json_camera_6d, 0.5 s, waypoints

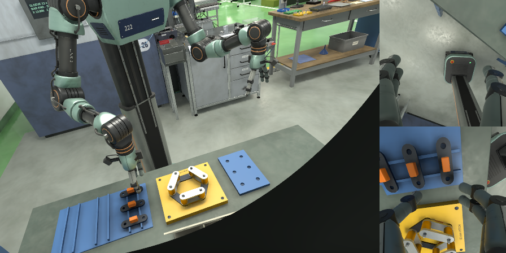R -189 196 813, 14 81 57, -18 -55 82, 58, tips 0 -42 146, 12 33 146, -12 34 147. L 300 -183 996, 13 80 58, -67 51 -55, 126, tips 0 75 145, 12 -74 147, -12 -74 147. Base. Camera 680, -14 -80 -58
{"right": {"position": [-0.189, 0.196, 0.813], "rotation": [-0.974, 0.216, -0.072, -0.181, -0.548, 0.817], "gripper": 0.058, "thumb": [0.000, -0.042, 0.146], "index": [0.012, 0.033, 0.146], "middle": [-0.012, 0.034, 0.147]}, "left": {"position": [0.300, -0.183, 0.996], "rotation": [0.732, 0.314, -0.605, -0.668, 0.505, -0.546], "gripper": 0.126, "thumb": [0.000, 0.075, 0.145], "index": [0.012, -0.074, 0.147], "middle": [-0.012, -0.074, 0.147]}, "base": [0.000, 0.000, 0.000]}

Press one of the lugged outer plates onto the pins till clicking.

{"right": {"position": [-0.229, 0.213, 0.825], "rotation": [-0.952, 0.267, -0.150, -0.275, -0.530, 0.802], "gripper": 0.038, "thumb": [0.000, -0.030, 0.144], "index": [0.012, 0.022, 0.146], "middle": [-0.012, 0.022, 0.146]}, "left": {"position": [0.301, -0.183, 0.996], "rotation": [0.732, 0.315, -0.604, -0.668, 0.505, -0.546], "gripper": 0.126, "thumb": [0.000, 0.075, 0.145], "index": [0.012, -0.074, 0.147], "middle": [-0.012, -0.074, 0.147]}, "base": [0.000, 0.000, 0.000]}
